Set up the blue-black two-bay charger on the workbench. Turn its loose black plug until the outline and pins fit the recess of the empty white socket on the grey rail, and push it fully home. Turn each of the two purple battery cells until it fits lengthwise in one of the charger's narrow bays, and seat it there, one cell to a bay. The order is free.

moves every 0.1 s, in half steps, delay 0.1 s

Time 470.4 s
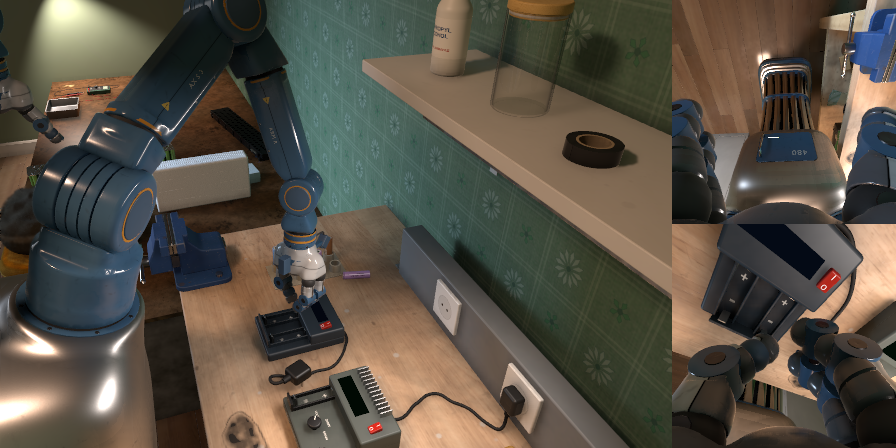C533 R483666443495599488579496439007t500484616i515514618m485514618e458540456 L347602477500600500593500536115t500572616i515429617m485429617e330516409

hold
R499498513504496496500t500496500i500504500m500504500
R498496531507492490500t500492500i500508500m500508500
R496492557511490483500
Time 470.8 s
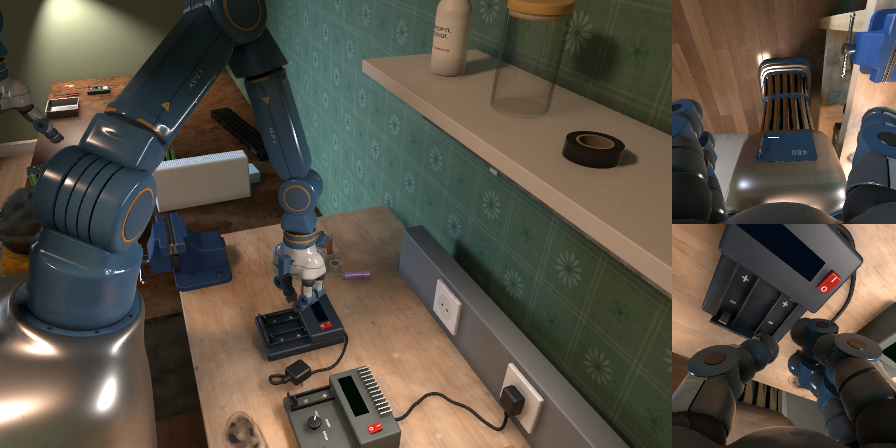C533 R483666444496599488580496440007t500484616i515514618m485514618e458540456 L347602477500600500593500536115t500572616i515429617m485429617e330516409

R493490577516486474500i500506500
R492490589518482470500
R492488595519480468500
R495486598522478468500
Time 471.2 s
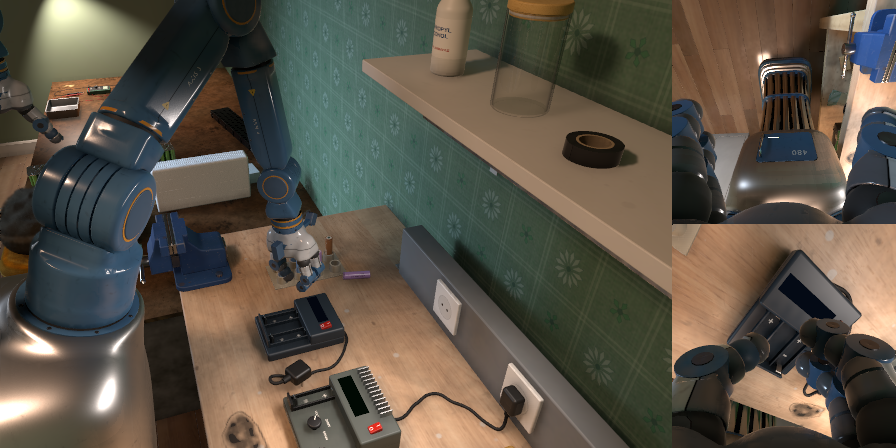C533 R481665460515599500585487448022t500477616i515521618m485521617e456536453 L347602478500600500593500536115t500572616i515429617m485429617e330516409

R495486598522480468500
R494486599522480468500
R491488599522480468500
R491490594521480470500
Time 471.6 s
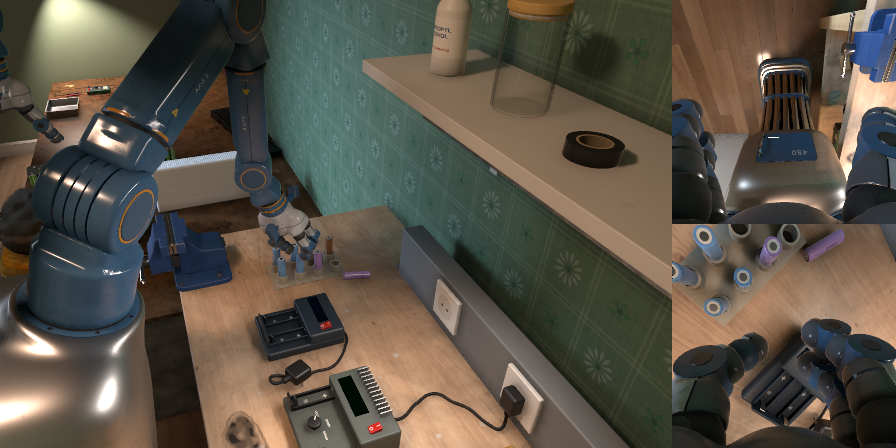C533 R480662482536591519587474459023t500476616i515522618m485522618e458537453 L347602477500600500593500536115t500572616i515429617m485429617e330516409

R493490585519482471500
R496492562515486478500
R497496538510492487500
R499498518506496494500
